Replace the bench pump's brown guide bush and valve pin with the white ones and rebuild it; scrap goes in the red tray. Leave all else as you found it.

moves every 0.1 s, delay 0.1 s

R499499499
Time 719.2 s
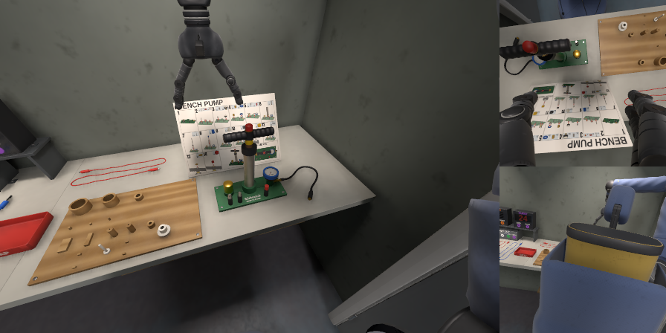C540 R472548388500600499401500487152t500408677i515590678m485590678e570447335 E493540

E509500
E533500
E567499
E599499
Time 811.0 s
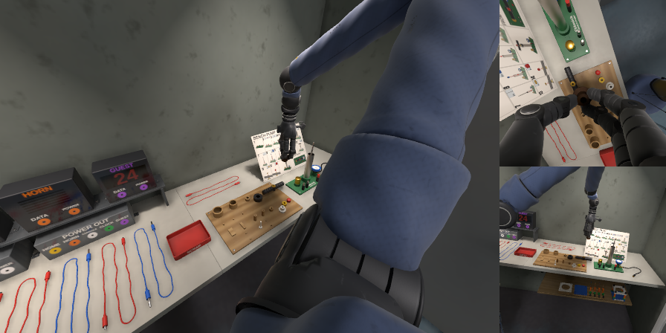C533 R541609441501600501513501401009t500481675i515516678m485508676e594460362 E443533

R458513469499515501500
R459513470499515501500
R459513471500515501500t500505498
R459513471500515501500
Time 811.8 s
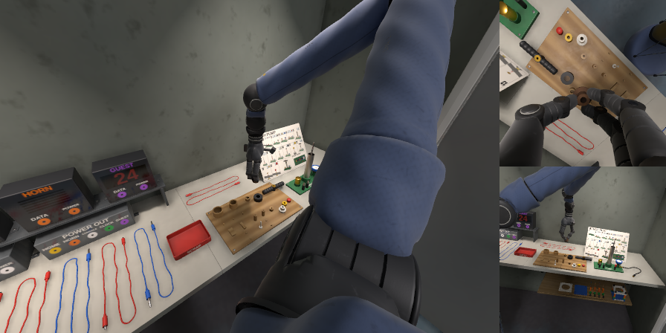C533 R504622415501600501467501406009t500481675i515516678m485508676e587472378 E443533

R460514470500515501500e478518526
R459514470500515501500e472516526
R459515470499514501500e476527530
R463513473499513501500e486540532
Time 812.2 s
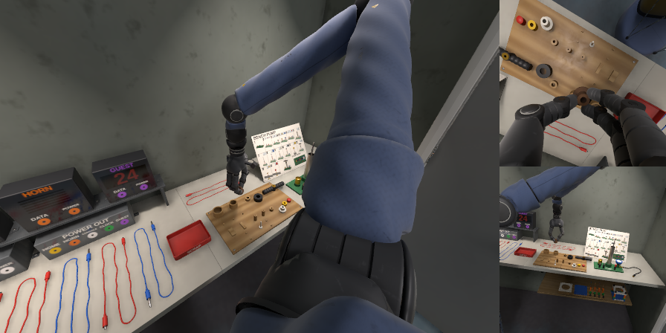C533 R486629402501600501447501415009t500481675i515516678m485508676e575480391 E443533

R468512476500512501500e483532526
R469511477500512501500e467507516
R466511475500512501500e457496511
R464511474500512501500i500492497m500500501e456499511
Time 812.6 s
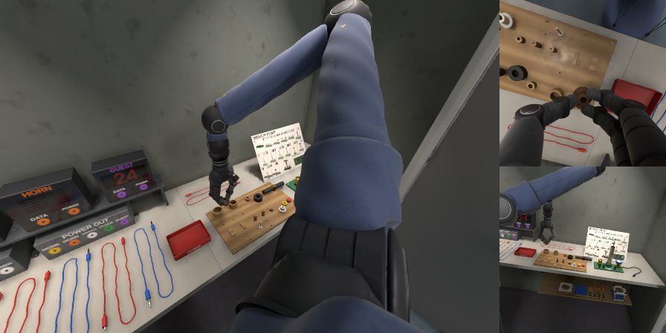C533 R471635392501600501432501427009t500481675i515516678m485508676e558485398 E443533

R464513474499513501500e454502510
R462514473499514502500
R461515472500514502500
R460515471500514501500
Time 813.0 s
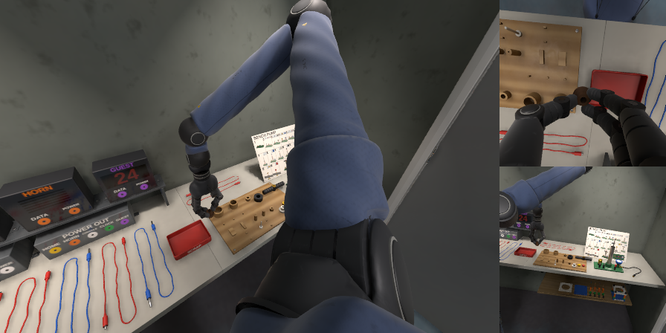C533 R455642380501600501418501443009t500481675i515516678m485508677e534484401 E443533

R460514471499512501500
R462514473499509501500
R470511478499505501500e465515505
R479507484t500505499m500499499e483522510
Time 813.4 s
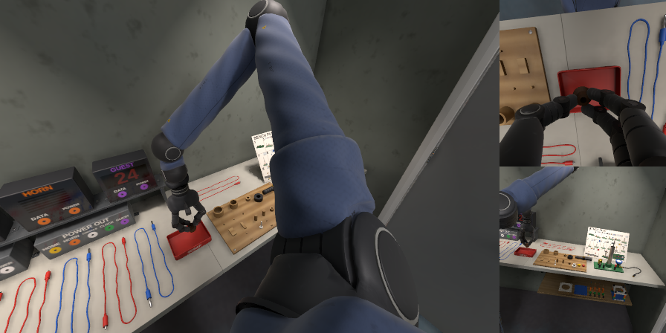C533 R440649369502600500411501455009t500481675i515516678m485508677e511487402 E443533

R489503492t500504499m500500499e496517508
R497500497500500501500t500503500i500494498m500501500e502508504
hold
R500498498500500501500
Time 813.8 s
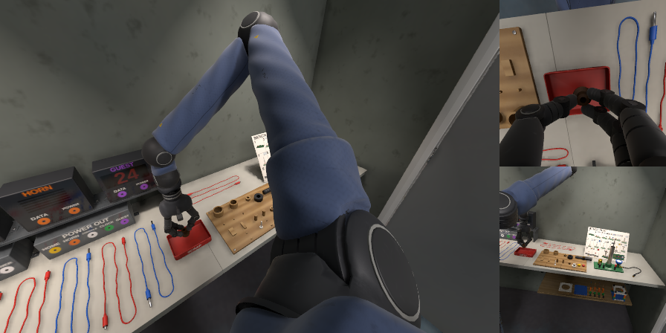C533 R436649367501600500410501456009t500480676i515516678m485508677e509490403 E443533

R500499499t500502500i500496499m500502501
R504505503t500502499
R507513507
R507521508
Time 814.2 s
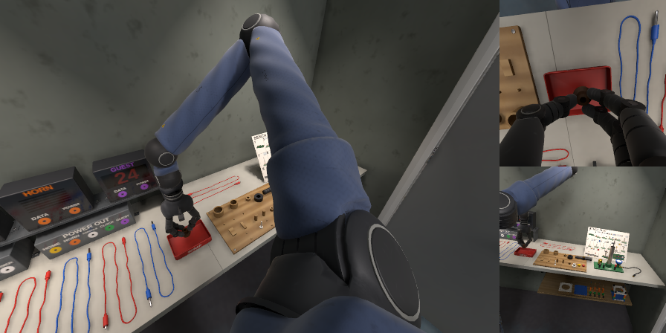C533 R438653369500600500410500455010t500480677i515516678m485510677e510493405 E443533

R505526506
R503523503
R501517500501500500500m500500499
R500511498
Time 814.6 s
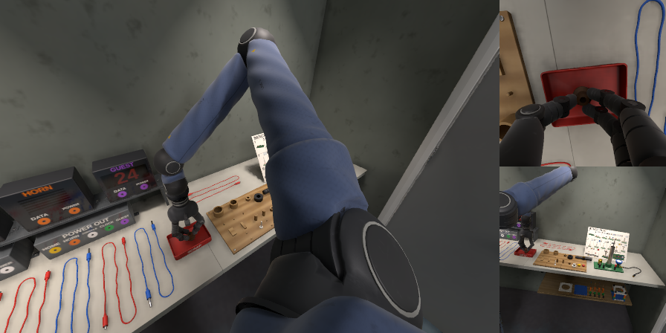C533 R439663371500600500410500455011t500480676i515516678m485510677e507499407 E443533

R500507498
hold
Rm500500501
hold
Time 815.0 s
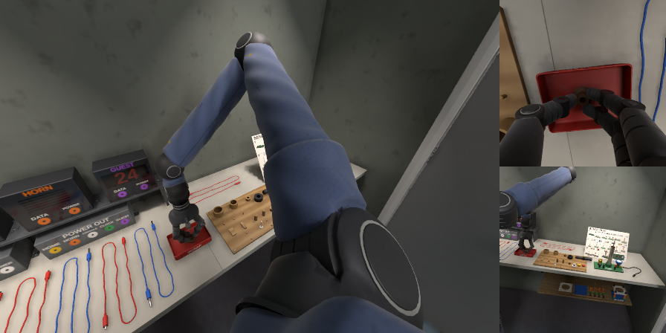C533 R439665371500600500410500455011t500480676i515516678m485510677e506501407 E443533

Rt500503499m500499500
hold
Rt500501500i500499500
Rt500499500i500501500m500501500
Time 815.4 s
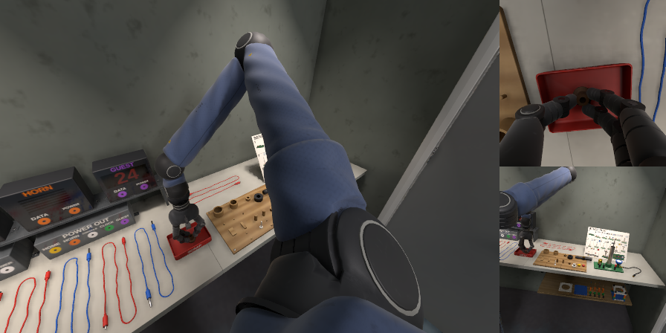C533 R439665371500600500410500455010t500479676i515516678m485509677e506501407 E443533

Rt500498500i500502500m500503500
Rt500497500i500504500m500505500
Rt500496500i500505500m500506500
Rt500489500i500514501m500517501
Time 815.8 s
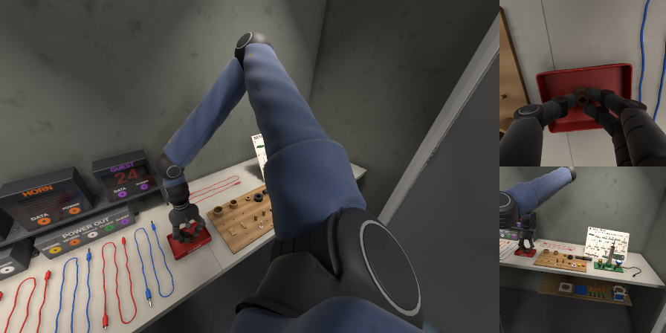C533 R439665371500600500410500456017t500476677i515518677m485513677e506501407 E443533

Rt500493500i500515501
Rm500513501
Ri500503500
hold
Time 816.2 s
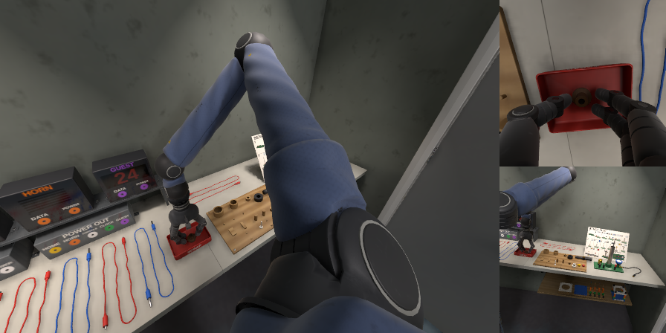C533 R439665371500600500410500455038t500469677i515532678m485528678e506501407 E443533

Ri500498500
R500497499
R500488499
R502478499500499500500
R511470501500495500500
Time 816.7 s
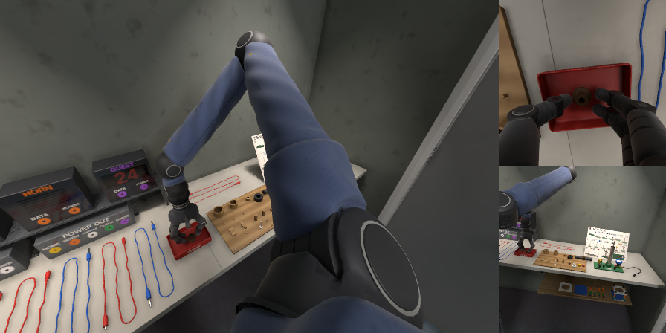C533 R439662371500600500411500455038t500469677i515530678m485529678e509498406 E443533

R521468506500490500500
R534477512500484500500
R544488516500480499500
R547493518501478499500
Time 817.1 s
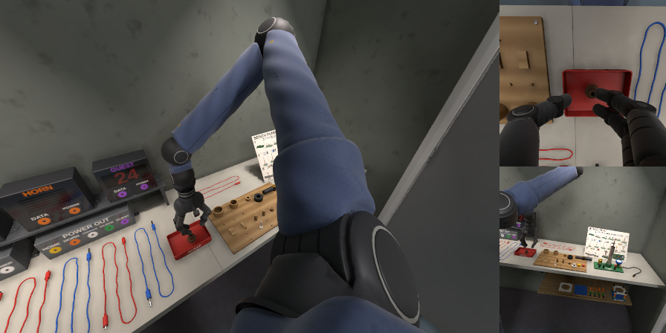C533 R451651375499600500421499439038t500469677i515530678m485529678e530493406 E443533

R547493517501478499500
R545494516501479499500
R542495515501481499500e557516497
R538497514501482498500e552517497
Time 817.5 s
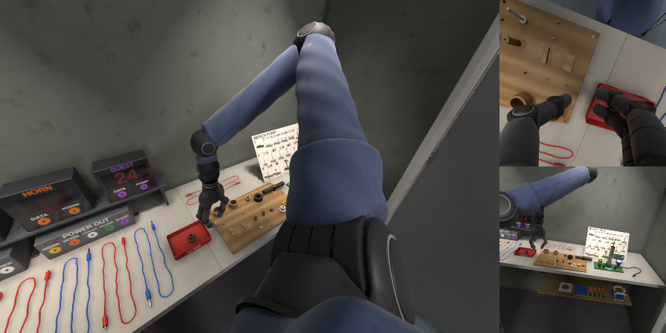C533 R470649383499600500444499417038t500469677i515530678m485529678e558498405 E443533

R534498512501484498500e545516495
R532499511501485499500e538509491
R532499511501485499500e527490486
R534499512501485499500e514472481
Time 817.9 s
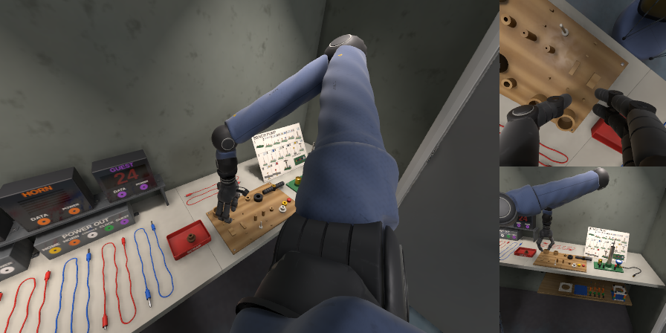C533 R485649388499600499467499406038t500469677i515530678m485529678e575500401 E443533

R536499512501484498500e506461479
R539500514501482499500e511468478
R543501516501480499500e521479479
R546502517501479500500e524485479
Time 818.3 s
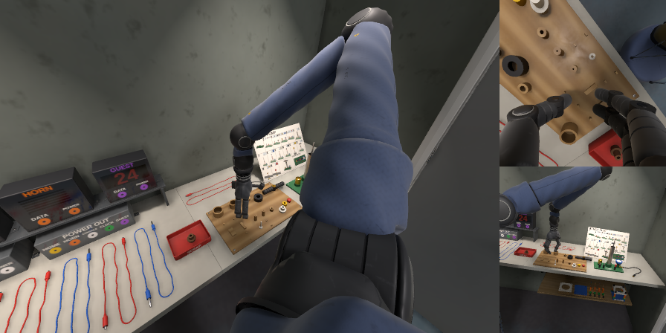C533 R501650395500600500493500400038t500469677i515530678m485529678e582486392 E443533

R548503517500478499500e521486481
R548503517500478499500e516486482
R547504517501478499500e513486483
R546504517501478499500e509488486
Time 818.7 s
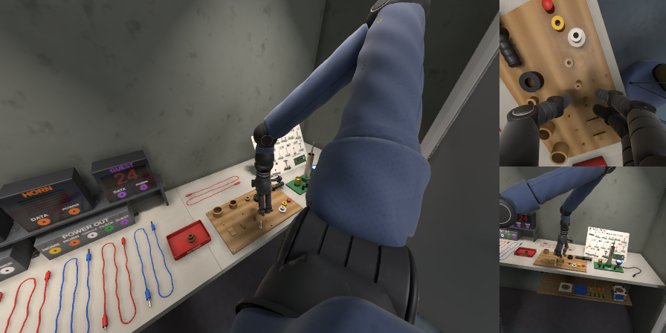C533 R522652403500600500526500403038t500469677i515530678m485529678e589479382 E443533

R545504515501478499500
R538503513501480499500
R528502510500484500500
R517501505500490500500
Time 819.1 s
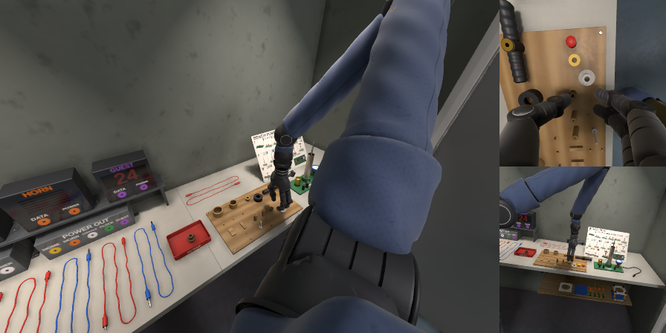C533 R539654410500600500555500416038t500469677i515530678m485529678e592475378 E443533

hold
hold
hold
R500500499
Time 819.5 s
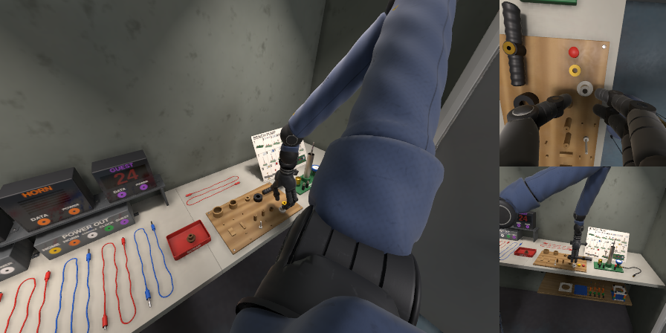C533 R542655411500600500560500420038t500469677i515530678m485529678e592475377 E443533

R502508499
R504517499
R504520499
R502517499
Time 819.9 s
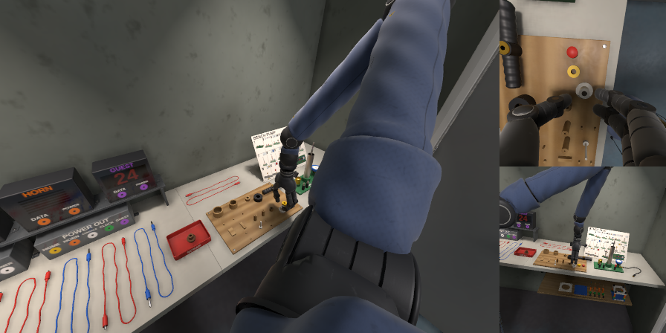C533 R543660411500600500559500420038t500469677i515530678m485529678e593480381 E443533

R500509499
hold
hold
hold
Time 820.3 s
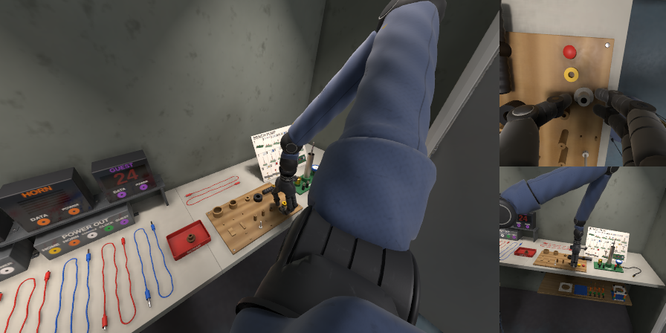C533 R543664411500600500559500420038t500469677i515530678m485529678e593482382 E443533

Rt500505500i500496500m500496500
Ri500495500m500495500
Rt500505500i500495500
Rt500505500i500495500m500495500
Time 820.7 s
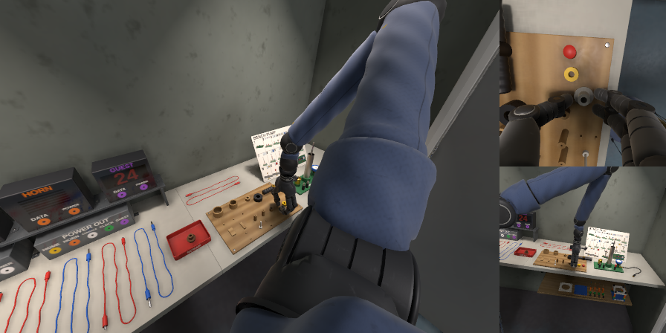C533 R543664411500600500559500420030t500473677i515526678m485526678e593482382 E443533

Rt500505500i500495500m500495500
Rt500505500i500495500m500495500
Rt500505500i500495500m500495500
Rt500505500i500495500m500495500
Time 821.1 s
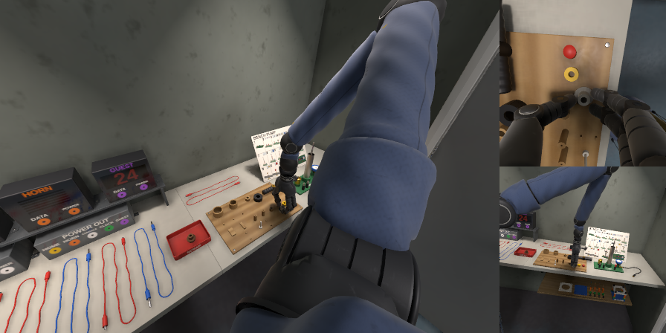C533 R543664411500600500559500420020t500479677i515521678m485521678e593482382 E443533

Rt500502500i500498500m500495500
Rt500499500i500499500m500495500
Rm500494499
Rt500502499i500498499m500499499
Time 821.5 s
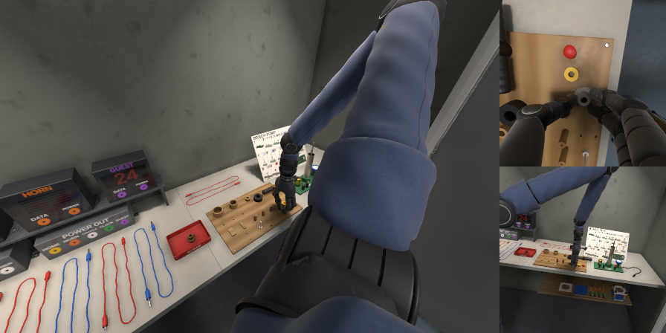C533 R543664411500600500559500420016t500480677i515520679m485517679e593482382 E443533

Rt500505499i500496499m500498499
Rt500508498i500494498m500498499
R500497499t500505499i500495499m500499500
R500492498
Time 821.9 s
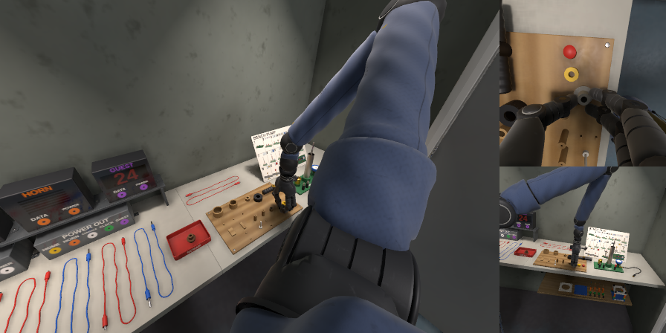C533 R543664411500600500559500420013t500482677i515521679m485514677e593482382 E443533

R500485498i500495498
R500478499t500504499i500495499m500499500
R501474499500500499500
R500477498
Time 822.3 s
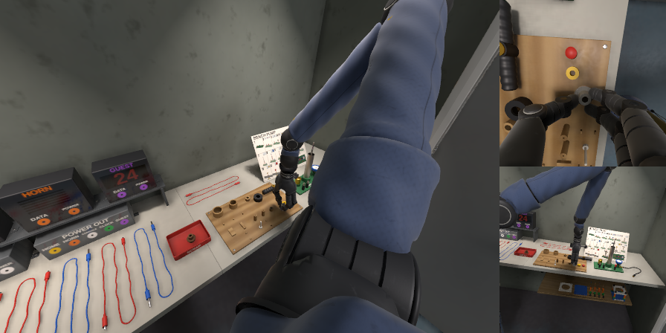C533 R543657411500600500559500420011t500483677i515519679m485513677e592475377 E443533

R500483498500500500500
R501491499
hold
R500499499
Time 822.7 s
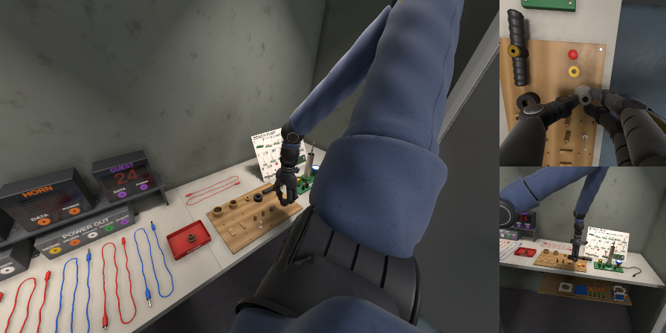C533 R544651411500600500559500420010t500483677i515520679m485513677e593472375 E443533

hold
R501497500
R505491506e498496498
R509483513
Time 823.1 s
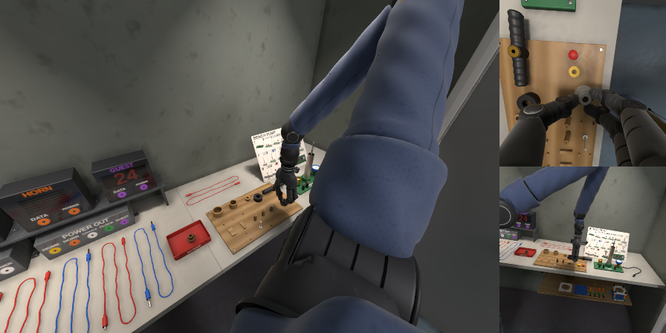C533 R544651412500600500559500420010t500483677i515520679m485513677e592471374 E443533

R514475520
R518469527
R520466530
R521465531
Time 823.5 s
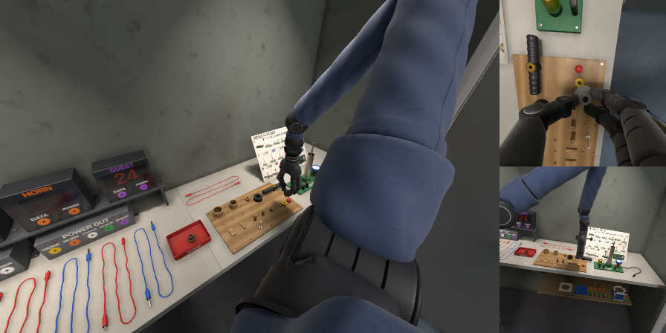C533 R550640422500600500559500420010t500483677i515520679m485513677e592463367 E443533

R520465531
R520465530
R520465530
R520465531e491492497
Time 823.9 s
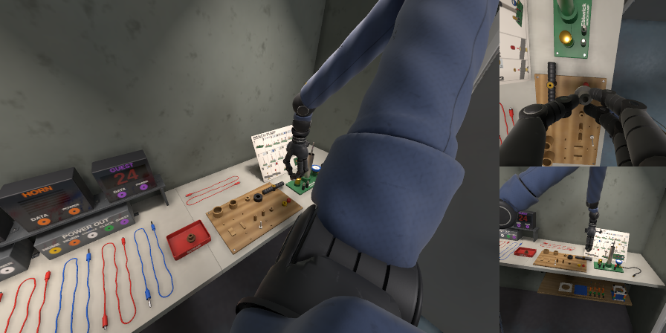C533 R559625437500600500559500420010t500483677i515520679m485513677e591458361 E443533

R520465530
R520465530
R521465530
R521466530
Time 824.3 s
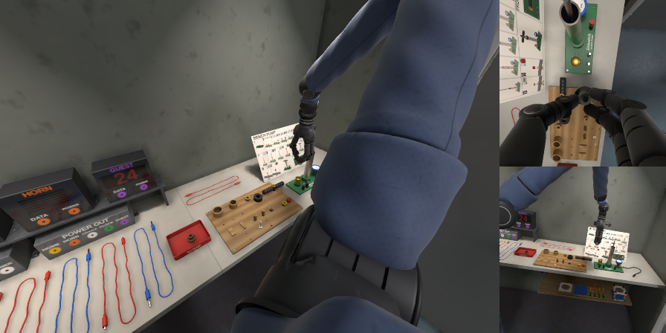C533 R568610451500600500559500420010t500483677i515520679m485513677e587454359 E443533

R520466529
R518468527
R514474521
R510482514
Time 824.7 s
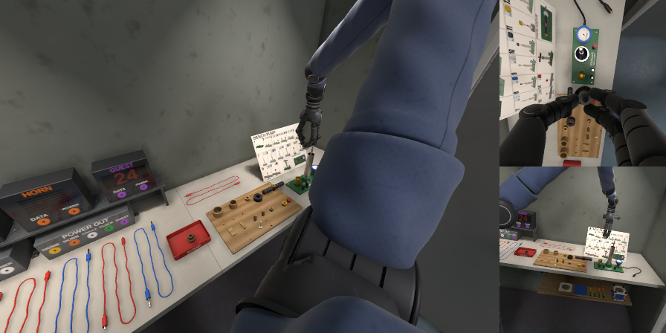C533 R576596464500600500559500419010t500483677i515520679m485513677e583452360 E443533

R506490506i500495498
R502496501
hold
hold
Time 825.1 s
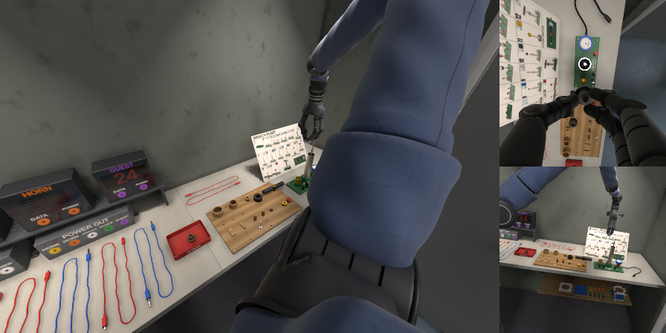C533 R578593467500600500559500419010t500483677i515519679m485513677e582452361 E443533

hold
hold
R509498505
R518499512
R524500517
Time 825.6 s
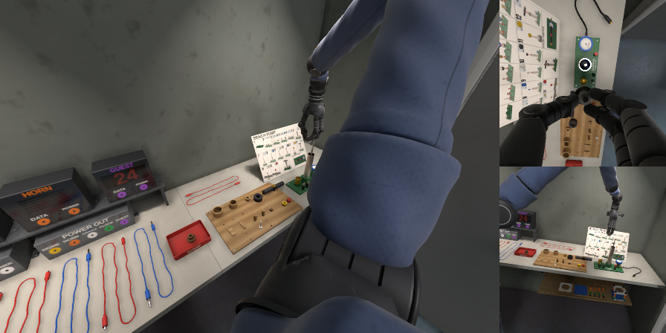C533 R581593469500600500559500419010t500483677i515519679m485513677e582454363 E443533

R525501518
R517505512
R507508504
R501508499
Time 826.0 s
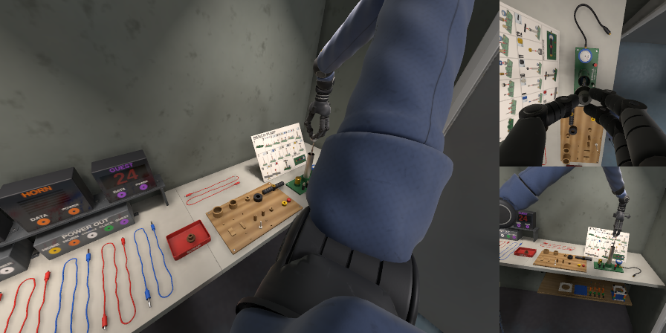C533 R589595476500600500559500419010t500483677i515519679m485513677e583458367 E443533

R500506498
hold
R500502498t500504498m500499499
Rt500505498i500494498
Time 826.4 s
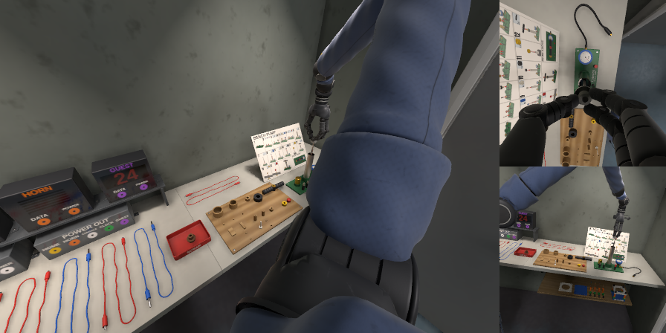C533 R589597476500600500559500420010t500483677i515519679m485513677e583459368 E443533

Ri500493498m500498499
Rt500506498i500492498m500498500
R501498498t500507497m500498499
R502496498
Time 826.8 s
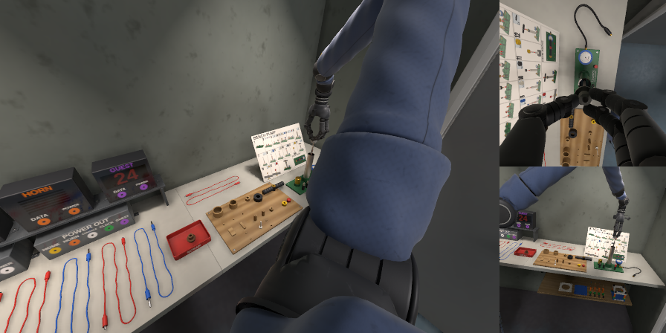C533 R589597476500600500559500420009t500484676i515519678m485511677e583459368 E443533

R501499498t500506498m500499500
R500502497t500503499i500494498m500502501
Rt500502499
Ri500495498m500502501
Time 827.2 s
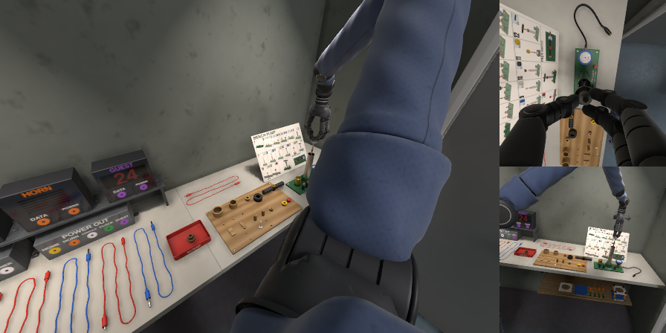C533 R589598476500600500559500420009t500484676i515520679m485511677e583459368 E443533

hold
Ri500495499
R501500499
R500509499
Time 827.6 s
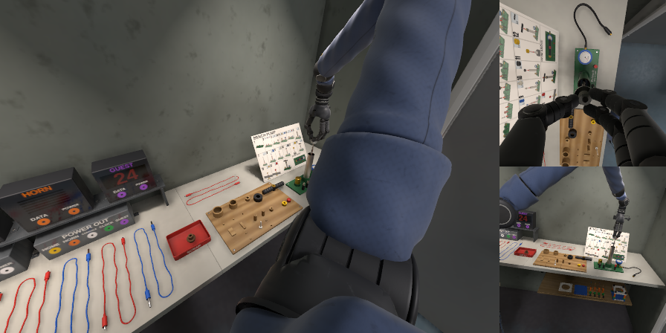C533 R589598476500600500559500419010t500483676i515519679m485512677e584459368 E443533

R500518499
R500524499
R499527499
R499524498
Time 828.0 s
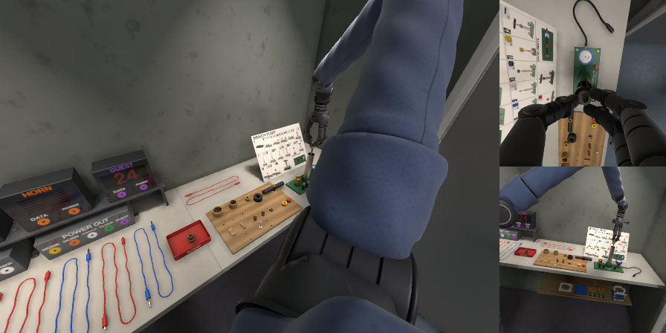C533 R589607476500600500559500419010t500483676i515519678m485511677e585464371 E443533

R499525497
R500527499t500505499i500496500m500501501
R500528500i500496501
R500528499t500508498m500502502
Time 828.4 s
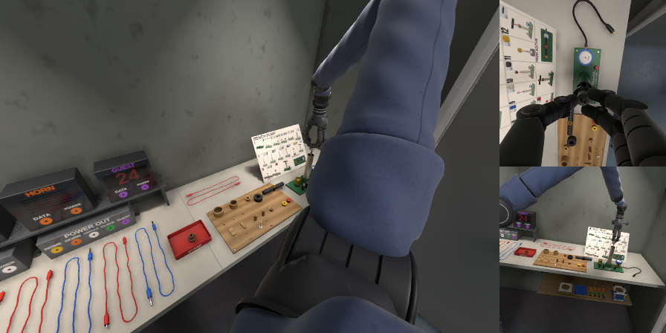C532 R590609479501600501559500419007t500482676i515516674m485507674e586466376 E443533

R500528498t500508498i500496502
R500529498t500509498m500503502
R501529498
R500501501500500500500
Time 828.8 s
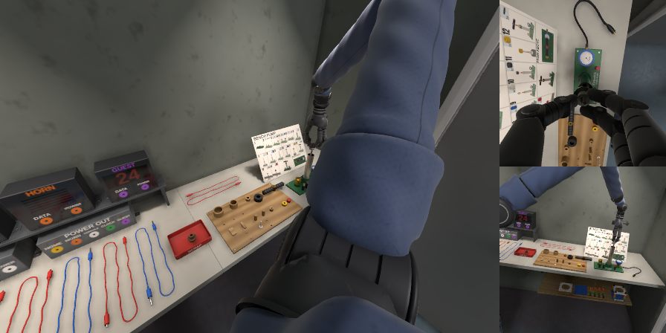C532 R590609479501600502559501419006t500482676i515516674m485506673e586466376 E443533

hold
R498503499i500494500
hold
hold
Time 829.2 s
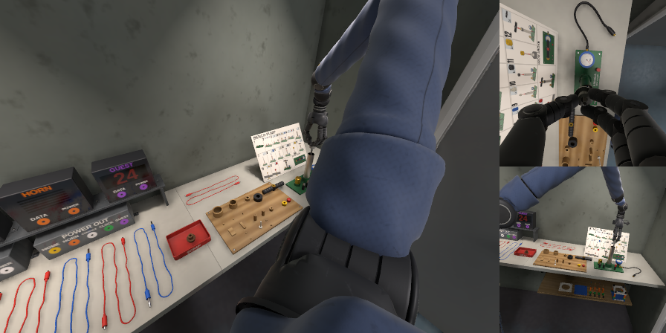C533 R590607478502600501559500419007t500483676i515518676m485507675e584464372 E443533

hold
R500502498
R500501498
R499500498
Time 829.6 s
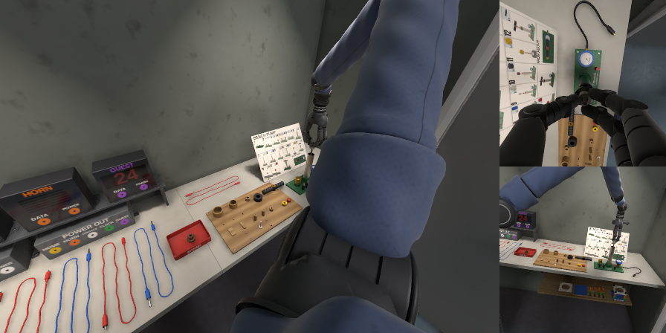C533 R590607478501600501559500419007t500484676i515519677m485508675e585464372 E443533

R499499498
R500498498
hold
R500498498
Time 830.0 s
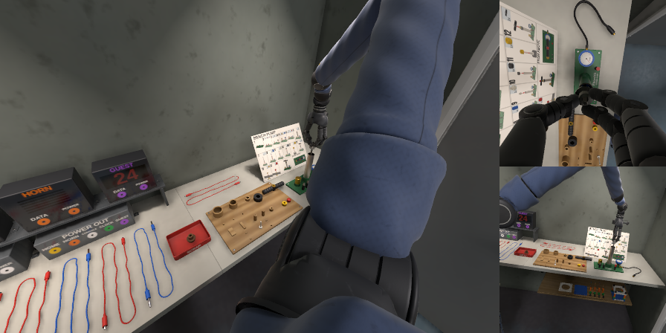C533 R589607477501600501559500419007t500484676i515519678m485509676e585464372 E443533

R499497498
R498496495501500499500t500504498i500492498m500502501
R498497493501500498500t500501499i500493498m500503501
hold
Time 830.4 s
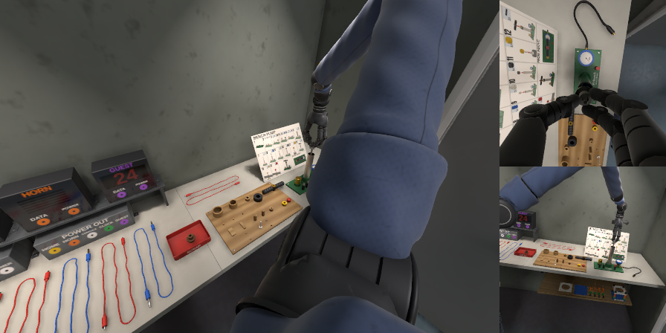C533 R589607476503600502559500419009t500483676i515519678m485510676e584462370 E443533

R500499498500500499500
R500501499i500495499
R500502499t500504499
R500502499
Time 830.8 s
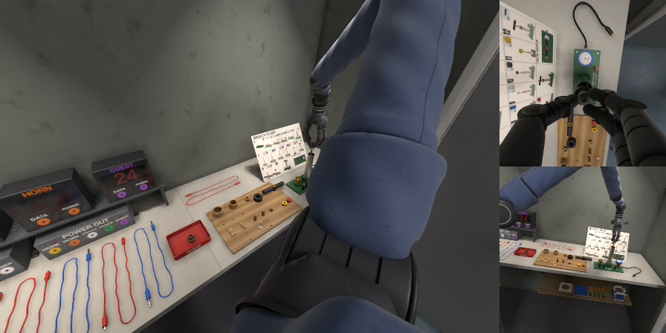C533 R589607476504600502559500419010t500482676i515518678m485511677e584462371 E443533

R500503498
R500504498t500505498i500494498
R501505498t500506498i500493498m500499500
R501505499t500507498
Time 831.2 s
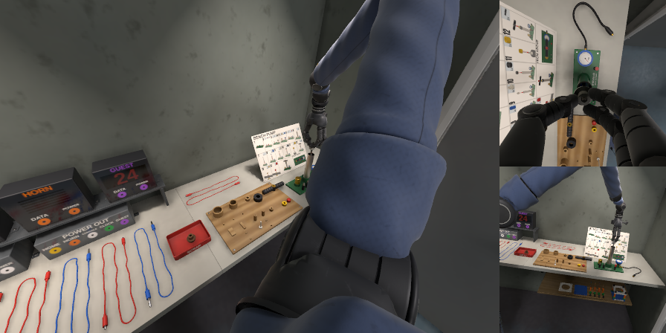C533 R589608476504600502559500419010t500482676i515518677m485511676e584463372 E443533

Ri500493498m500498500
R500505498t500508498i500492498
hold
Rm500501500
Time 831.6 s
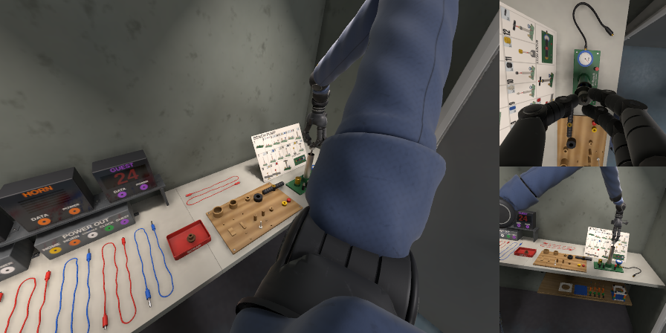C533 R589608476504600502559499419008t500483677i515518677m485509676e583463372 E443533

Rt500507497m500502501
hold
hold
hold
